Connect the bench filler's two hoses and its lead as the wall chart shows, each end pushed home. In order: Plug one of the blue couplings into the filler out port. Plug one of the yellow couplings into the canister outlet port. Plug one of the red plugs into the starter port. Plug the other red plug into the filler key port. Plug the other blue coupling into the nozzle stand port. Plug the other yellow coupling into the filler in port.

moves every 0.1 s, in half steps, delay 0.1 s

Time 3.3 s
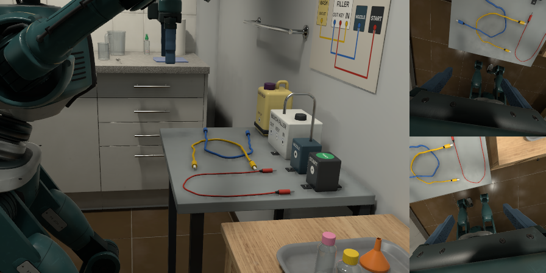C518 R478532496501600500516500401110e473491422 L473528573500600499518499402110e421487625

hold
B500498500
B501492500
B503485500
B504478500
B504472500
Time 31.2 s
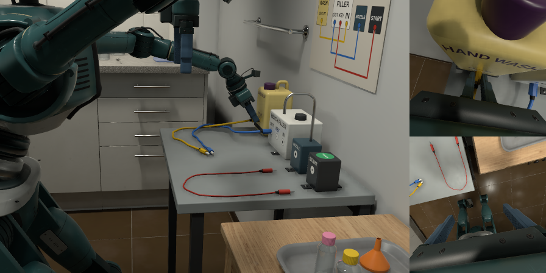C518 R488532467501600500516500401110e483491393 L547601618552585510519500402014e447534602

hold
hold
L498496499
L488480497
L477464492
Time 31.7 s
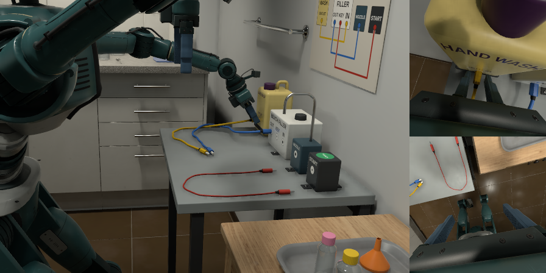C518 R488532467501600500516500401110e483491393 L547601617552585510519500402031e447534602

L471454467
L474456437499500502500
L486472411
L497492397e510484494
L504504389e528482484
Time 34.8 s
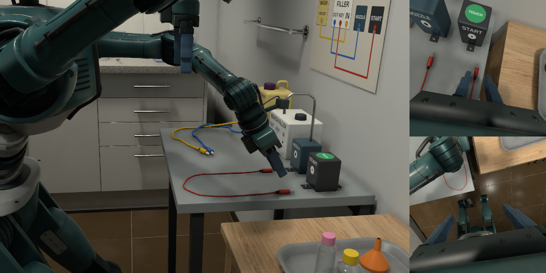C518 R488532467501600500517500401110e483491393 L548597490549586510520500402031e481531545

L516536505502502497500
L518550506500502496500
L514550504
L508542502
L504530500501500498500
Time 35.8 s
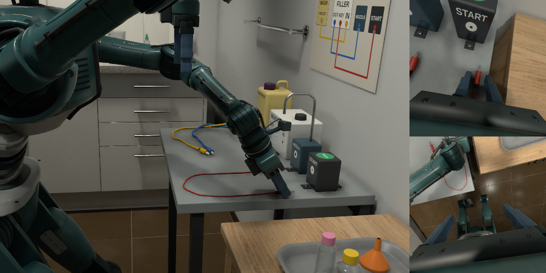C518 R488532467501600500516500401110e483491393 L552611491552585510519500402031e481540542

L500500500500500500469
hold
hold
hold
hold
hold
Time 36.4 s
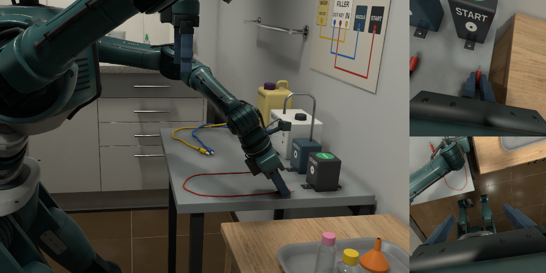C518 R488532467501600500516500401110e483491393 L552611491552585510519500402011e481540542

L502488501e502488501
L504468505e501474505
L515454518
L531456534
L538470543499500502500
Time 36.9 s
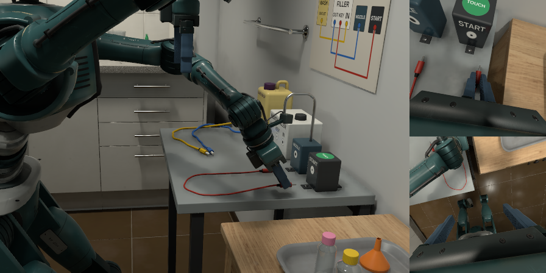C518 R488532467501600500517500401110e483490393 L553605493552585510519500402011e481536544

L535480536
L521490524
L512496511
hold
L502500501
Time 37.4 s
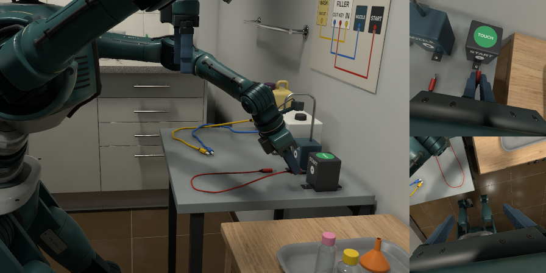C518 R488532467501600500516500401110e483490393 L560600500552585510519500402011e481534546

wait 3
L502500501
L505500503
L509500505
L510500506
L511500504
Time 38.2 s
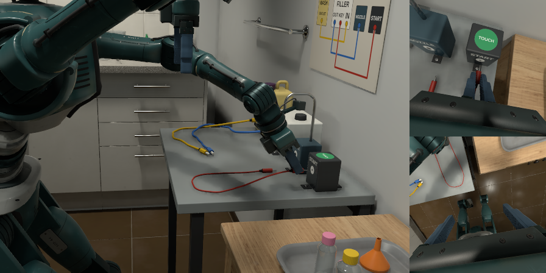C518 R488532467501600500516500401110e483490393 L562600501551585510519500402011e481535546

L512500503
L512498503
L512498503
L512500503
L512500503
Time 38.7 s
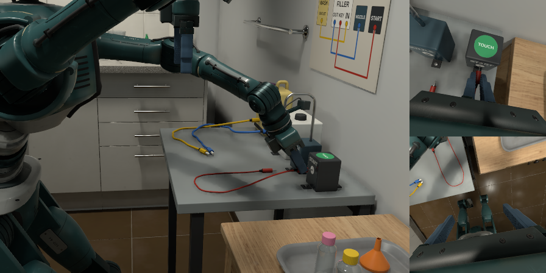C518 R488532467501600500517500401110e483490393 L565600502551585510519500402011e481536544

L513500501
L517500503
L517500503
L519500504
L521500503
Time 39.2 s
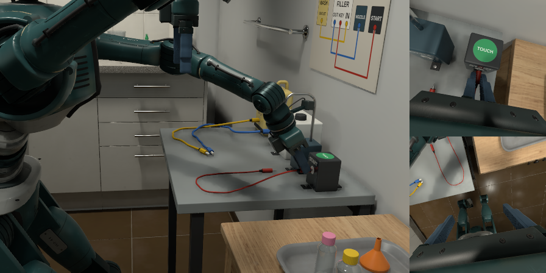C518 R487532467501600500517500401110e483490393 L566600503550586510520500402011e481537541

L521500503
L519498504
L521498503
L523498504
L503504499500500500500
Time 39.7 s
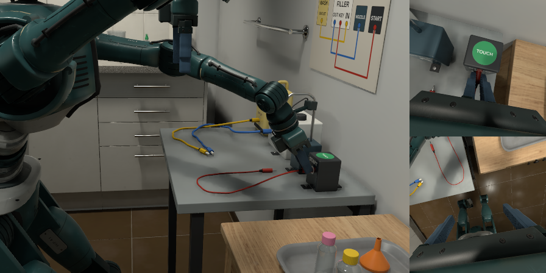C518 R487532467501600500517500401110e483490393 L567601503549587510520500402011e481537539

hold
hold
hold
hold
hold
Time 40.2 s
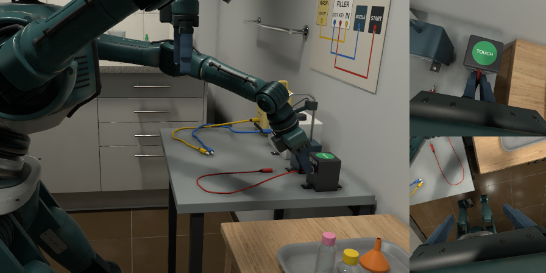C518 R488532467501600500516500401110e483490393 L567601503548587510520501402011e481537539

L501502498
hold
L498502499
hold
hold
hold
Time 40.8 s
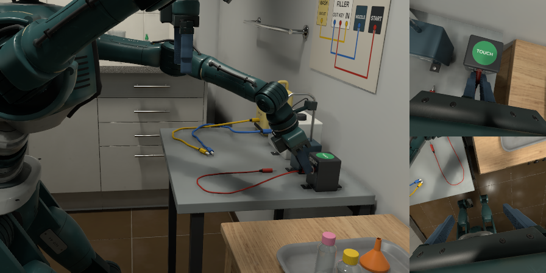C518 R488532467501600500516500401110e483490393 L567601503549587510520500402011e481537540

L498502499500500500520
hold
hold
L502500501
hold
hold
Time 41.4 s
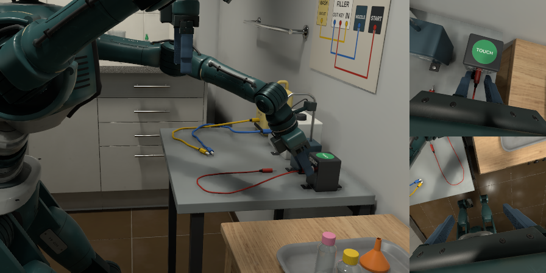C518 R488532467501600500516500401110e483490393 L567601503549587510520500402031e481537540

L498496499
L489480498
L477464500
L456456516
L438462536500502500500
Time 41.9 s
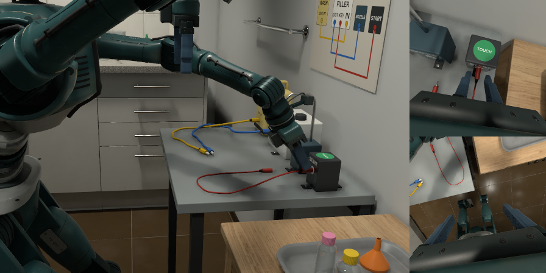C518 R488532467501600500517500401110e483490393 L564596502549586510520500402031e481535543

L431486560500504500500e479468605
L429512575499504497500
L438522575
L447522564500502500500
L462518545500502500500
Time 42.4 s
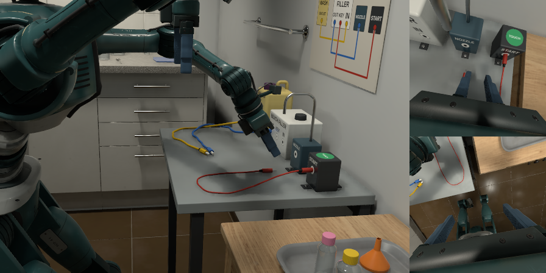C518 R488532467501600500517500401110e483490393 L548594518552585509517499401031e475529569

L474512529500502500500
L487506515
L493504508
L498502503
hold
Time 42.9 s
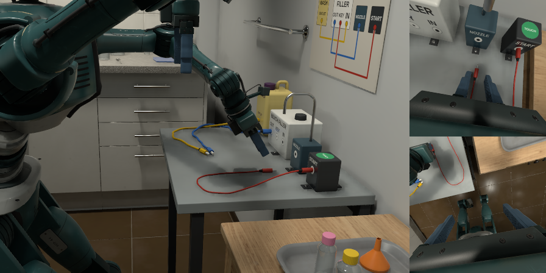C518 R488532467501600500516500401110e483490393 L543597524552585508516500401031e470530577

hold
L508518502501502498500
L516536505500502496500e505516491
L516550505500502496500
L513550501500502496500
L507544500
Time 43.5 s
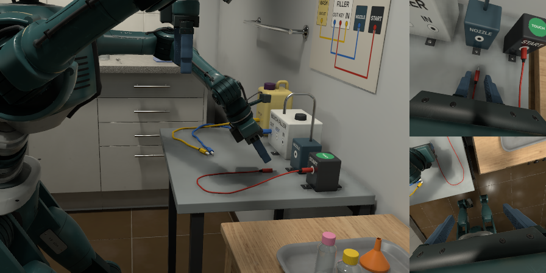C518 R488532467501600500516500401110e483490393 L545603525554584508515500401031e471533576

L504532500
L502518501
L502510501
hold
hold
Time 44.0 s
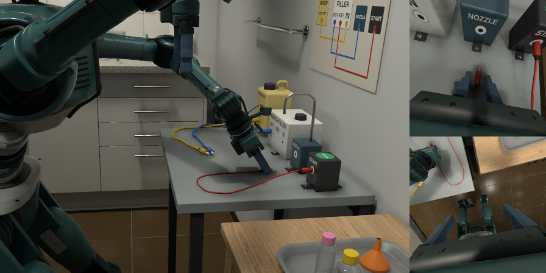C518 R488532467501600500517500401110e483490393 L546610525555583508514500401031e471537575

hold
L500500500500500500469
hold
hold
hold
hold
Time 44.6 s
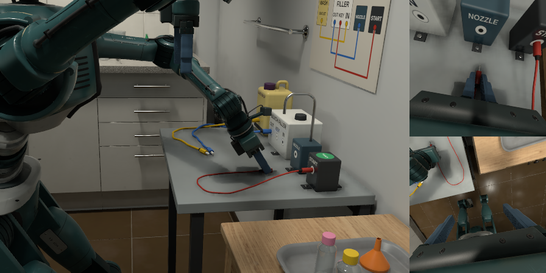C518 R488532467501600500517500401110e483490393 L546610525555583508514500401012e471538575

hold
L500490500
L499470502
L498454524e489470524
L496454560502498501500e474466545
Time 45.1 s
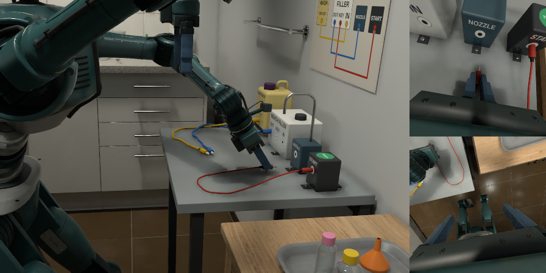C518 R488532467501600500517500401110e483490393 L546606526555583508514500401011e471536575

L497464590501496503500e462474559
L494484607e454482564
L494494614499496502500e452488560
L493500613e449496556
L498498603500496500500e456496544
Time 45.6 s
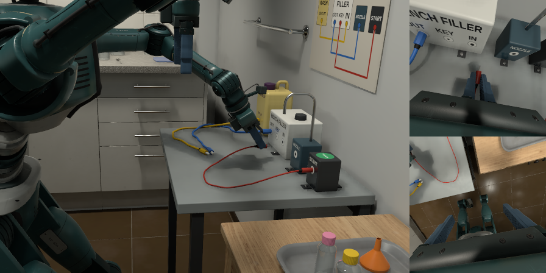C518 R488532467501600500516500401110e483490393 L545600551554584509517500401011e462530589

L505502588e470498529
L512500563500498500500
L519498536
L522498515
L516498505502498501500
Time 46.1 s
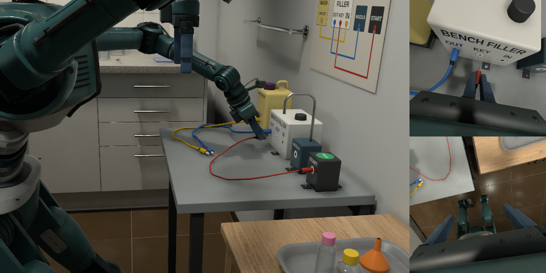C518 R488532467501600500516500401110e483490393 L547600568553584510518500402011e455530596

L507500500
L503498499500500500500
hold
hold
hold
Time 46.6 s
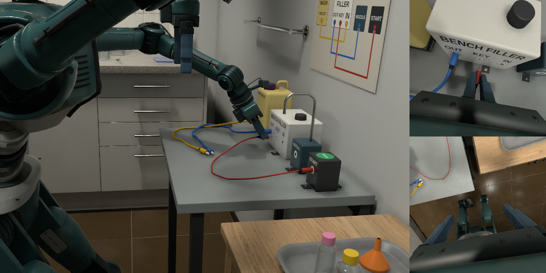C518 R488532467501600500516500401110e483490393 L549600569553584510519500402011e456530595

L502502501
L504502505501500498500
L508502507499502497500
L510500506499502497500
L511500504
L512500503501500498500
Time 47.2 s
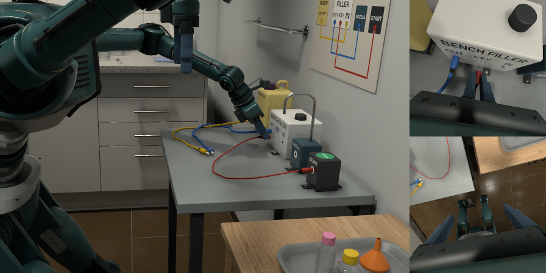C518 R488532467501600500517500401110e483490393 L551600570554583510518500402011e456531595

L512500503
L512500503
L511500502
L512500503
L515502502
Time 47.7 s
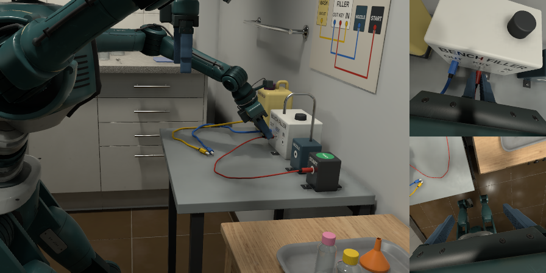C518 R488532467501600500517500401110e483490393 L553600570555583510518500402011e458531593

L517502503
L515502502
L520500502
L523500504
L525500505
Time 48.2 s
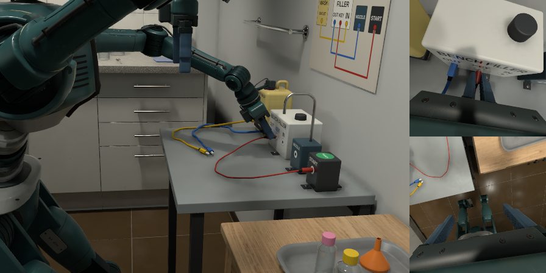C518 R487532467501600500517500401110e483490393 L555600571553584510519500402011e459532592

L502504501500500500500
L497502498500500500500
L497502498
hold
hold
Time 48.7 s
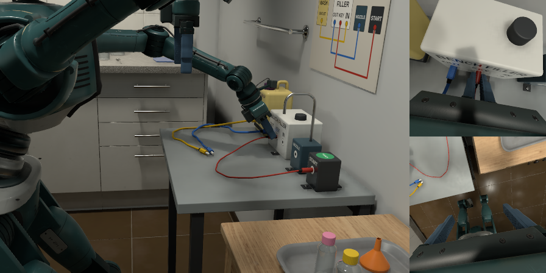C518 R488532467501600500516500401110e483490393 L556600571554584510519500402011e460532592

L497502498500500500500
hold
L497500498499500497500
L494500499
L492500498
hold
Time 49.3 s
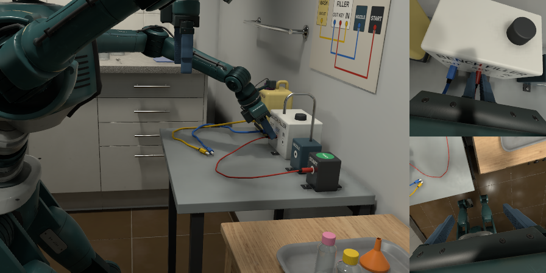C518 R488532467501600500516500401110e483490393 L556600571555583510519500402011e459532592

hold
L498498499500500500500
hold
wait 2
L500500500
hold
